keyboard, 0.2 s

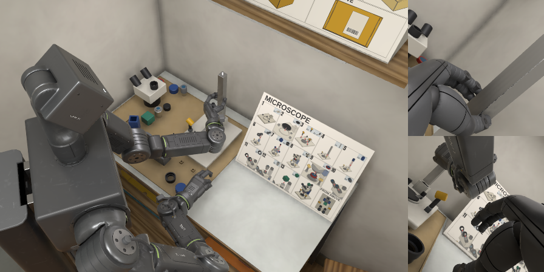R -5 1190 739, 44 75 50, 43 -66 61, 55, tips 13 6 104, 20 73 105, 5 73 106, -8 34 55, -18 32 50. L 60 1098 1064, 59 1 81, 81 3 -59, 20, tips 12 -23 104, 20 -56 105, 6 -55 105, -9 -36 47, -18 -35 43. Base. Camera 1278, 0 78 62, 100 0 0

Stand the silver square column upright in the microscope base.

L> f2 k1 x15
